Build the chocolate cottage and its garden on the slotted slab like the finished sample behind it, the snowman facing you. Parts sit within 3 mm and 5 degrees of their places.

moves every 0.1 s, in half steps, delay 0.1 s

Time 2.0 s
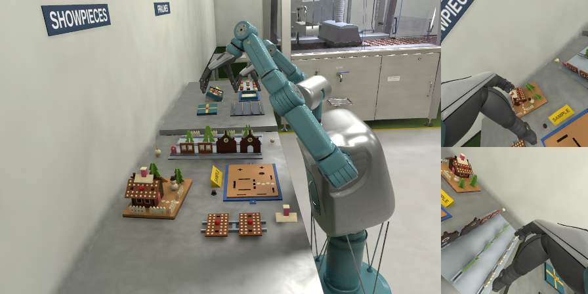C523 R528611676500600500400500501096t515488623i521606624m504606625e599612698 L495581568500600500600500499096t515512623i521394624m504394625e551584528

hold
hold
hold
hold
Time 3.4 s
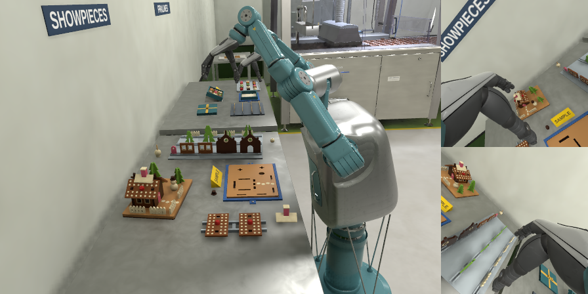C523 R529597676499600500400499501096t515488623i521606624m504606625e604598696 L498567568497600501600503499096t515512623i521394624m504394625e560575537

R496454499e511440494 L531430499499498504500e531446499
R494464500500500500500e510444496 L528438502e528448502
R494476500e507458498 L520458502499500501500e526458511
R494492500500500497500 L506482500e514480508
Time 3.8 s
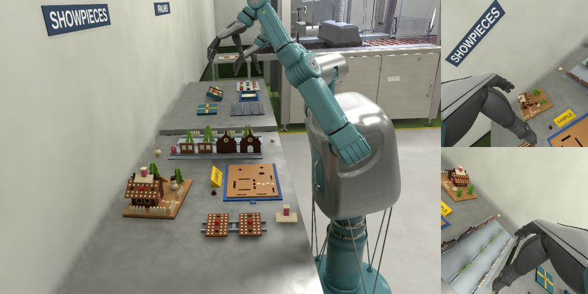C523 R528589676499600500400499501096t515488623i521606624m504606625e607585694 L504554568494600500600506500096t515512623i521394624m504394625e566564538

R496502502 Le504496501
R497502500500500500500 L497502500
hold
hold
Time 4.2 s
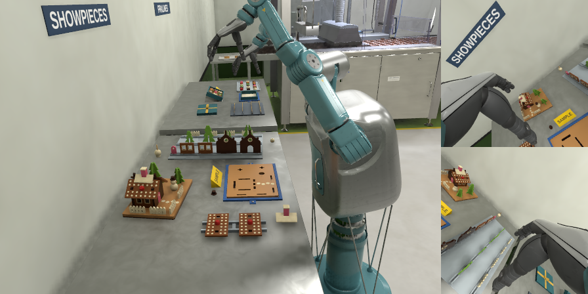C523 R527589676501600500400501500096t515488623i521606624m504606625e607582694 L504553568494600500600506499096t515512623i521394624m504394625e568561538

R501498501
B496496499
B486487497
B474476494
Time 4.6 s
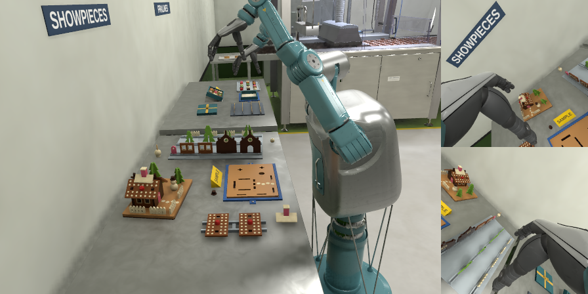C523 R528588677500600501400500501096t515488623i521606624m504606625e608583695 L505553568494600500600506499096t515512623i521394624m504394625e568561539

B465468492
B462465491
B464467492
B471474494
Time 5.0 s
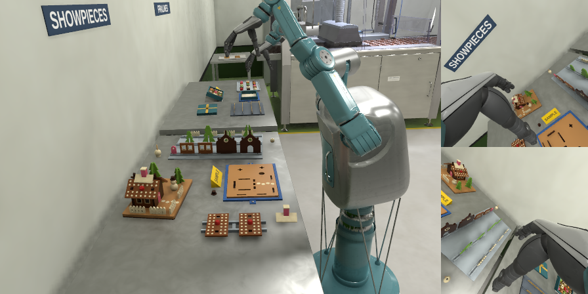C523 R547588694500600500400500503096t515488623i521606624m504606625e624582707 L521553586494600500600506497096t515512623i521394624m504394625e581561552

B483484496
hold
hold
hold
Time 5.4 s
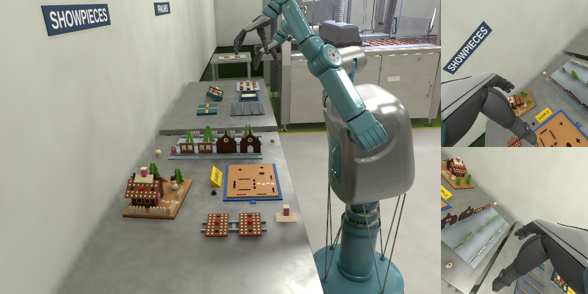C523 R555588701500600500400500504096t515488623i521606624m504606625e635583715 L528553593494600500600506496096t515512623i521394624m504394625e590561561

hold
hold
hold
hold
